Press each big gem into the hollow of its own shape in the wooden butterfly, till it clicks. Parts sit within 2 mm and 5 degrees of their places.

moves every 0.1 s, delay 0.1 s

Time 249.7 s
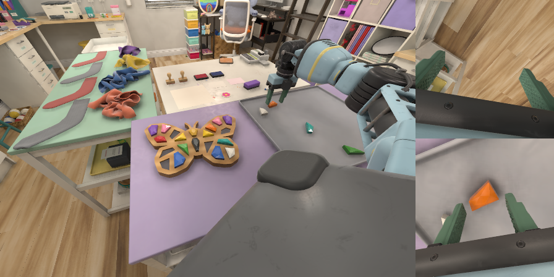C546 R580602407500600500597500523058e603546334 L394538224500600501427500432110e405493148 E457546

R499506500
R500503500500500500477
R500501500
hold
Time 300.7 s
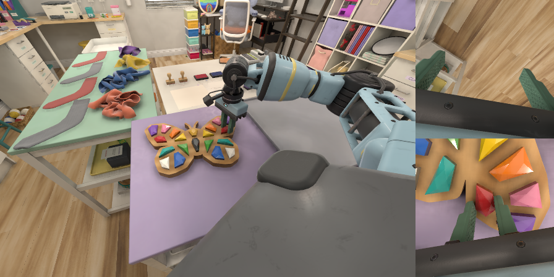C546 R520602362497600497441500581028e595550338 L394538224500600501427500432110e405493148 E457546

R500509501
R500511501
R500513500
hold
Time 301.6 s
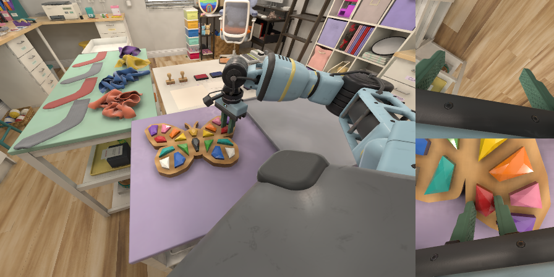C546 R520602362497600498441500581028e595550338 L394538224500600501427500432110e405493148 E457546

hold
R500498500
hold
hold
R500500500500500500500
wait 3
R500500500500500500510
R500500500500500500505
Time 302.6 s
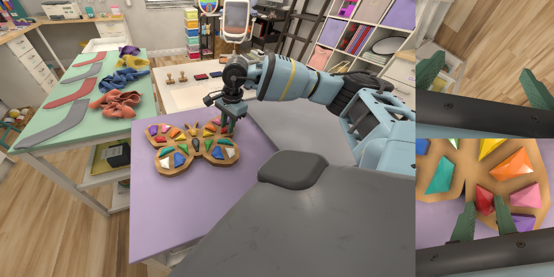C546 R520602362497600498441500581028e595550338 L394538224500600501427500432110e405493148 E457546

hold
hold
R500498500
R500494500
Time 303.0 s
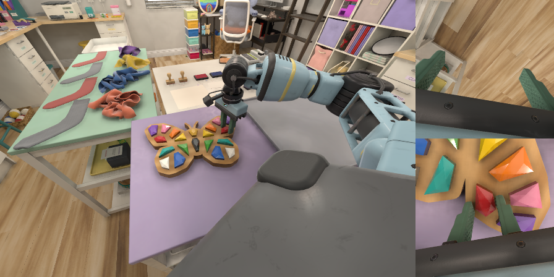C546 R520602362497600498441500581033e595550338 L394538224500600501427500432110e405493148 E457546

R501489500
R503483499
R506477499
R513474498500500499500
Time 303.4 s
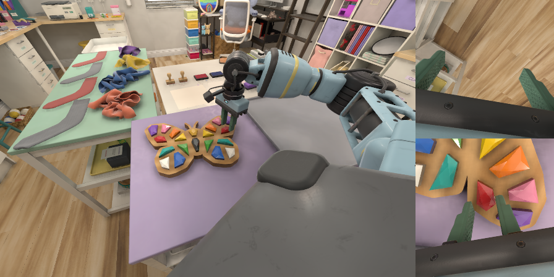C546 R521597362497600498441500581033e595549338 L394538224500600501427500432110e405493148 E457546

R521472496500500499540
R527471495501500499540
R530473494501500499540
R532476494500500499540
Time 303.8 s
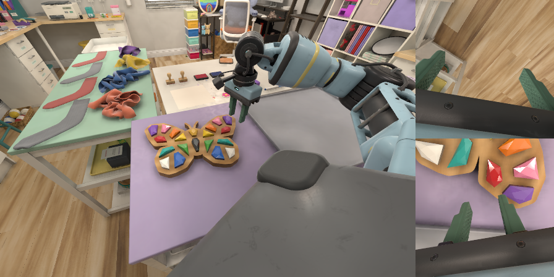C546 R529585360498600499441500581047e601545335 L394538224500600501427500432110e405493148 E457546

R531481495500500499540
R528488495501500499534
R524493495
R518497497500500499500
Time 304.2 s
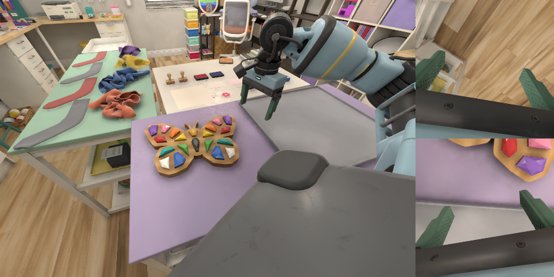C546 R542576358499600500441500581104e611541328 L394538224500600501427500432110e405493148 E457546

R510500498
R504501500
R501500500
R500500500
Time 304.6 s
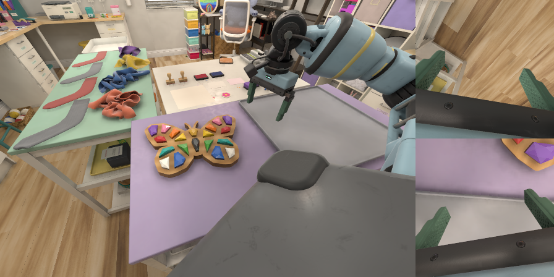C546 R548575357500600500441500581110e615539324 L394538224500600501427500432110e405493148 E457546

hold
hold
hold
hold
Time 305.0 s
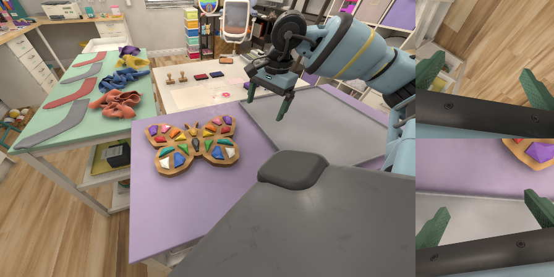C546 R548575357500600500441500581110e615539325 L394538224500600501427500432110e405493148 E457546

hold
hold
hold
hold
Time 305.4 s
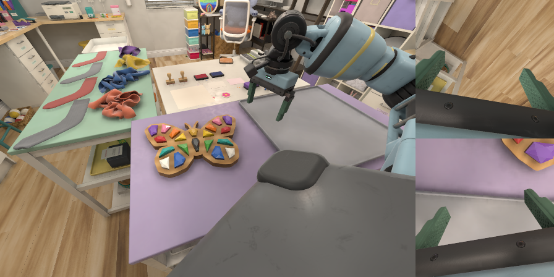C546 R548575357500600500441500581110e615539325 L394538224500600501427500432110e405493148 E457546

done
